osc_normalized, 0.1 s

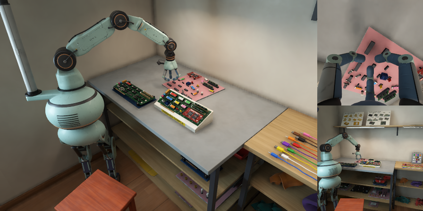R 130 -612 53, -1 0 -100, 48 -88 -1, 25, tips 0 -21 133, 17 10 133, -17 10 132. Base. Camera -1304 -469 805, 83 -2 -55, -7 -100 -6

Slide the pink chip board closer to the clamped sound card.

[0.007, 0.012, -0.056, 0.000, 0.000, 0.000, 0.65, 0.000, 0.000, 0.000, 0.000, 0.000, 0.000, 0.000, 0.000, 0.000, 0.000, 0.000, 0.000]
